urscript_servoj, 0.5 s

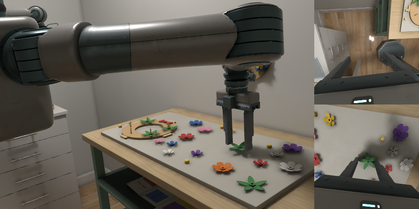R joints 94 61 -106 105 -92 77 -128, 569 -394 46, 0 0 -100, -13 -99 0, 65. L joints 17 113 -5 129 115 -86 34, 353 474 274, 0 0 -100, 0 -100 0, 128. Torso joints 682. Base. Camera -174 -881 401, 64 73 -23, 74 -67 -9
servoj([1.6321, 1.0608, -1.8488, 1.8301, -1.6039, 1.3445, -2.2416]) # right
rq_move(126) # right
servoj([0.3009, 1.9664, -0.0909, 2.2509, 2.0074, -1.5058, 0.5874]) # left
rq_move(0) # left
set_torso([0.682])
set_base([0.000, 0.000, 0.0000])

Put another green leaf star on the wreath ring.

servoj([1.6954, 0.9242, -1.8236, 1.9968, -1.5688, 1.4002, -1.9482]) # right
rq_move(128) # right
servoj([0.2998, 1.9670, -0.0892, 2.2500, 2.0083, -1.5061, 0.5870]) # left
set_base([0.000, 0.000, 0.0004])
